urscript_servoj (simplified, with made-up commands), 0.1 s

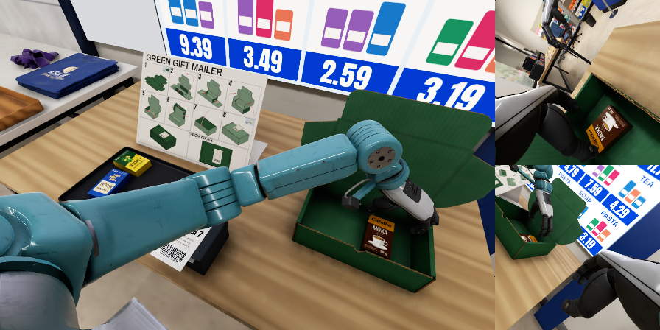R joints -5 59 16 125 66 -48 -3, 478 -339 145, 31 14 -94, 85 40 34, 42, tips 15 18 124, 21 75 126, 4 75 125. L joints 63 4 -49 78 51 -71 -37, 575 -51 98, 26 3 -96, -13 99 0, 75, tips 15 -2 124, 21 -92 126, 4 -92 126. Torso joints 236. Base. Head 34 45. Camera 165 46 542, 59 40 -70, 56 -83 0
right: servoj([-0.0918, 1.0309, 0.2849, 2.1798, 1.1597, -0.8296, -0.0539])
right: rq_move(143)
right: set_thumb([0.015, 0.018, 0.124])
right: set_index([0.021, 0.075, 0.126])
right: set_middle([0.004, 0.075, 0.125])
left: servoj([1.1015, 0.0762, -0.8555, 1.3640, 0.8835, -1.2476, -0.6502])
left: rq_move(55)
left: set_thumb([0.015, -0.002, 0.124])
left: set_index([0.021, -0.092, 0.126])
left: set_middle([0.004, -0.092, 0.126])
set_torso([0.236])
set_base([0.000, 0.000, 0.0000])
set_head([0.5975, 0.7811])

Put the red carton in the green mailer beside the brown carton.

right: servoj([-0.0901, 1.0311, 0.2833, 2.1815, 1.1567, -0.8309, -0.0506])
right: rq_move(144)
right: set_index([0.021, 0.075, 0.125])
left: servoj([1.1290, 0.1431, -0.8059, 1.4649, 0.9254, -1.3362, -0.6050])
left: rq_move(53)
left: set_thumb([0.015, -0.001, 0.124])
left: set_index([0.021, -0.093, 0.126])
left: set_middle([0.004, -0.093, 0.125])
set_head([0.5965, 0.7815])
